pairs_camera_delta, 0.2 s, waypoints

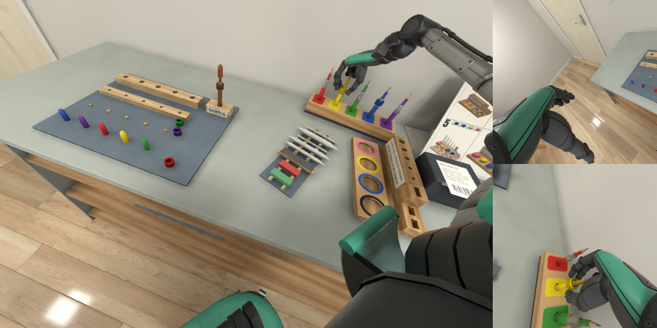R 327 -253 646, -1 59 81, -55 -67 49, 23, tips 15 28 124, 24 66 125, 6 66 125, -10 40 63, -22 40 56. L -437 -161 -45, -12 64 76, 75 56 -35, 96, tips 15 12 123, 21 -106 124, 4 -106 125, -13 -107 122, -28 -104 102. Base. Head -32 39. Camera 1205, 12 -64 -76

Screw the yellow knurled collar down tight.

R: position x=+1 y=+0 z=+0 rotation rx=+2.6 ry=-14.7 rz=-16.8 grip=-1 thumb thumb_x=+0 thumb_y=+0 thumb_z=+0 index index_x=+0 index_y=+0 index_z=+0 middle middle_x=+0 middle_y=+0 middle_z=+0 ring ring_x=+0 ring_y=+0 ring_z=+2 little little_x=+0 little_y=+0 little_z=+1 | L: position x=+0 y=+0 z=+0 | base forward=+0 left=+0 turn_left=+0.0 | head pan=+0.0 tilt=-0.1
